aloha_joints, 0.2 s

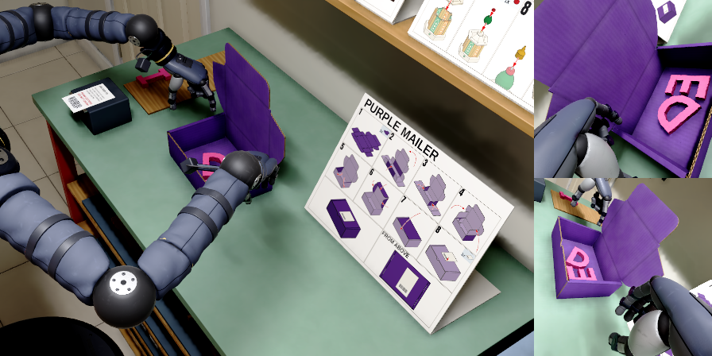R joints 62 64 -61 102 97 -52 -25, 552 -239 149, 10 14 -98, 59 79 17, 24, tips 15 28 125, 21 66 125, 4 66 125, -12 67 121, -28 69 109. L joints 65 42 -65 105 57 -69 28, 570 121 122, 0 0 -100, -86 51 0, 56, tips 15 2 124, 15 -94 126, 6 -43 74, -10 -40 66, -21 -39 60. Torso joints 681. Base. Camera 96 -1261 1182, 33 67 -67, 90 -44 -1
[1.127, 0.732, -1.130, 1.833, 0.987, -1.200, 0.493, 0.58, 0.015, 0.002, 0.124, 0.015, -0.094, 0.126, 0.006, -0.043, 0.074, -0.010, -0.040, 0.066, -0.021, -0.039, 0.060, 1.081, 1.120, -1.062, 1.777, 1.693, -0.905, -0.430, 0.25, 0.015, 0.028, 0.125, 0.021, 0.066, 0.125, 0.004, 0.066, 0.125, -0.012, 0.067, 0.121, -0.028, 0.069, 0.109, 0.681, 0.000, 0.000, 0.000]

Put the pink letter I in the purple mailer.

[1.106, 0.861, -1.088, 1.815, 1.164, -1.120, 0.232, 0.58, 0.014, 0.002, 0.124, 0.015, -0.095, 0.126, 0.006, -0.043, 0.074, -0.010, -0.040, 0.066, -0.022, -0.039, 0.059, 1.081, 1.119, -1.062, 1.777, 1.691, -0.905, -0.429, 0.25, 0.015, 0.028, 0.125, 0.021, 0.066, 0.125, 0.004, 0.066, 0.124, -0.012, 0.067, 0.121, -0.028, 0.069, 0.109, 0.681, 0.000, 0.000, 0.000]
